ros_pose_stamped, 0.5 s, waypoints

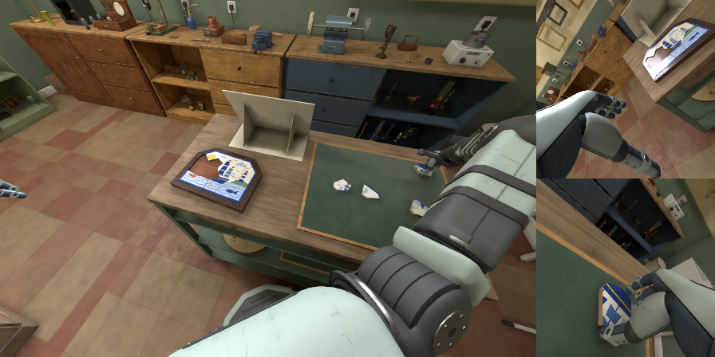R 319 -773 24, 0 0 -100, 50 -87 0, 36, tips 13 6 105, 13 71 105, 5 37 53, -8 35 48. L 424 376 275, 1 0 -100, -87 50 -1, 81, tips 13 10 103, 18 -89 104, 3 -90 105, -11 -90 102. Base. Head -21 53. Camera 121 -28 565, 56 -22 -80, -37 -93 0
right_pose: {position: {x: 0.3195, y: -0.7725, z: 0.0240}, orientation: {x: 0.966, y: 0.258, z: 0.002, w: 0.001}}
right_gripper: {position: 0.0358}
right_thumb: {thumb_x: 0.0127, thumb_y: 0.0058, thumb_z: 0.1046}
right_index: {index_x: 0.0129, index_y: 0.0712, index_z: 0.1053}
right_middle: {middle_x: 0.0053, middle_y: 0.0370, middle_z: 0.0532}
right_ring: {ring_x: -0.0082, ring_y: 0.0347, ring_z: 0.0480}
left_pose: {position: {x: 0.4235, y: 0.3760, z: 0.2748}, orientation: {x: -0.501, y: 0.866, z: -0.002, w: 0.004}}
left_gripper: {position: 0.0806}
left_thumb: {thumb_x: 0.0126, thumb_y: 0.0103, thumb_z: 0.1033}
left_index: {index_x: 0.0177, index_y: -0.0890, index_z: 0.1043}
left_middle: {middle_x: 0.0034, middle_y: -0.0895, middle_z: 0.1053}
left_ring: {ring_x: -0.0106, ring_y: -0.0901, ring_z: 0.1021}
base: {forward: 0.0000, left: 0.0000, turn_left: 0.000}
head: {pan: -0.375, tilt: 0.919}

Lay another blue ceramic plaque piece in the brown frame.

right_pose: {position: {x: 0.3180, y: -0.7747, z: 0.0686}, orientation: {x: 0.966, y: 0.258, z: 0.002, w: 0.001}}
right_gripper: {position: 0.0207}
right_thumb: {thumb_x: 0.0128, thumb_y: 0.0183, thumb_z: 0.1034}
right_index: {index_x: 0.0130, index_y: 0.0596, index_z: 0.1043}
right_middle: {middle_x: 0.0053, middle_y: 0.0380, middle_z: 0.0523}
right_ring: {ring_x: -0.0082, ring_y: 0.0356, ring_z: 0.0471}
left_pose: {position: {x: 0.4234, y: 0.3761, z: 0.2748}, orientation: {x: -0.501, y: 0.866, z: -0.003, w: 0.003}}
base: {forward: 0.0001, left: 0.0001, turn_left: 0.000}
head: {pan: -0.376, tilt: 0.919}
